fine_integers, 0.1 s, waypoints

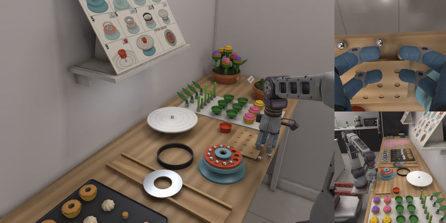R 548 -265 46, 0 1 -100, 2 100 1, 23, tips 19 -19 131, 18 19 130, -18 20 130, -18 -20 131. Camera 412 624 652, 48 -74 -47, -84 -54 -2
54792,-26525,4590,260,31376,191,2276,1885,-1943,13054,1842,1933,13042,-1842,1962,13038,-1842,-1981,13051

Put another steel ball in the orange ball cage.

52947,-31657,3099,700,31441,11,2230,1883,-1937,13054,1842,1890,13026,-1842,1944,13028,-1842,-1930,13037
